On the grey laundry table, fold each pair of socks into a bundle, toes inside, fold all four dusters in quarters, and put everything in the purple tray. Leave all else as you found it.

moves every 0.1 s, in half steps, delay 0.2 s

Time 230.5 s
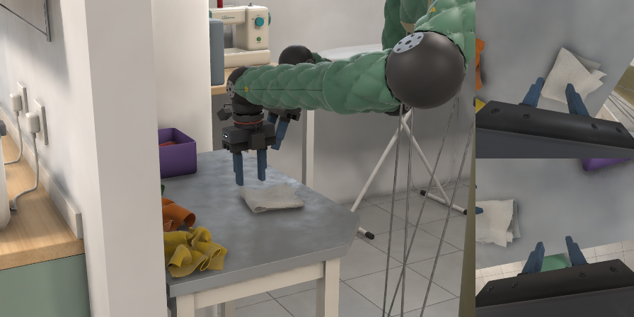C517 R520622659469594485456500590043e619611754 L507627611503600502589496545045e575546509

R526514435496500506500 L496496500502512498500
R524514441496498506500
R522514443496500506500
R520516447498500506500
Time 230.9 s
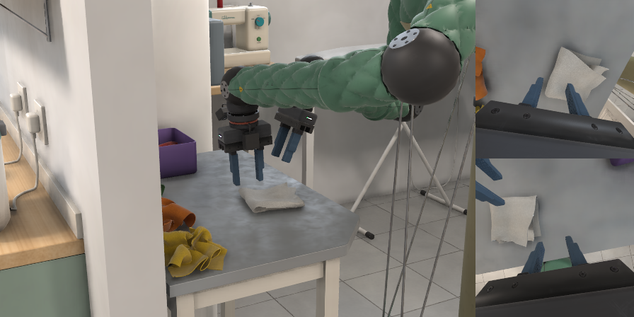C517 R526625644464592483456500590043e623613745 L505627610506600503593493536045e574545509

R518518447496500506500
R511520458496500506500
R505520470496500506500
R498526486
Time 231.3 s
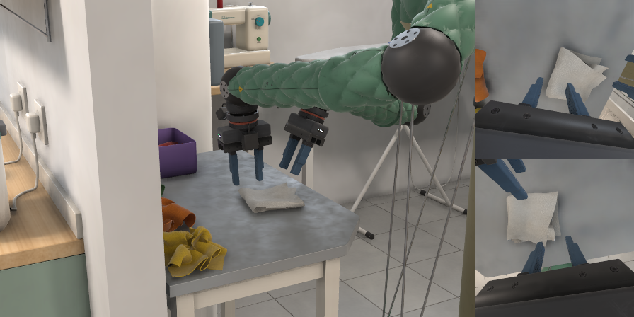C517 R529628633461590481456499590043e626614738 L505627610506600503594493535045e574545509

R496530496
R496526500
R496520500
R498510500
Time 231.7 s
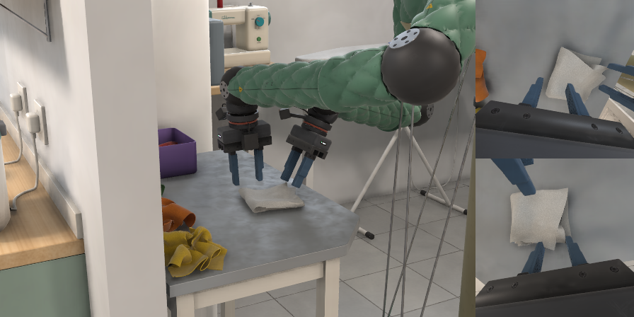C517 R530635627458588479456500590043e627614736 L505627610506600503593493535045e574545509

hold
hold
R502498504500500500490
R502498504500500500490
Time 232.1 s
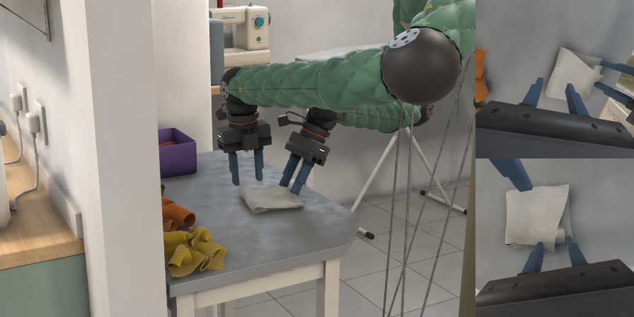C517 R529638626458588479456500590043e627614736 L505627610506600503593493535045e574545509

hold
hold
R500498502500500500490
R500498502500500500490
R502496502500500500490
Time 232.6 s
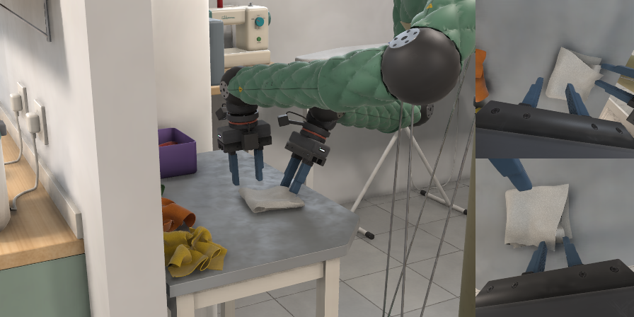C517 R529638627458588479456500590033e627614737 L505627610506600503593493535045e574545509

R502496502
R502498502500500500504
hold
R500498502500500500490
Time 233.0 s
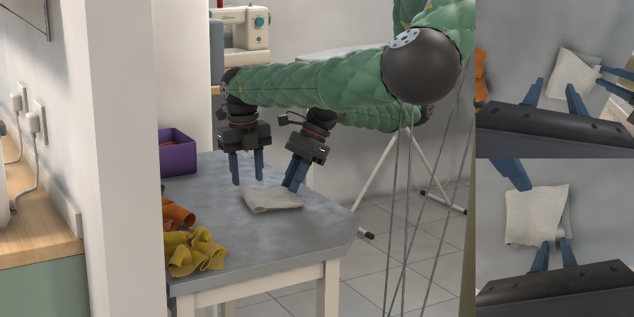C517 R529638627458588480456500590027e627614736 L505627610506600503593493535045e574545509

hold
hold
hold
R502498502500500502492
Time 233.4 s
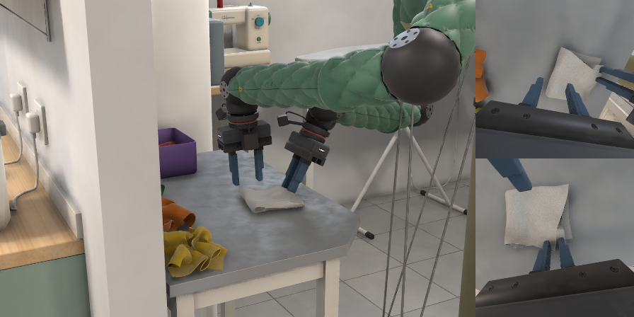C517 R529638627458589480456500590017e627614736 L505627610506600503593493535045e574545509

hold
hold
hold
R502496502498500500495
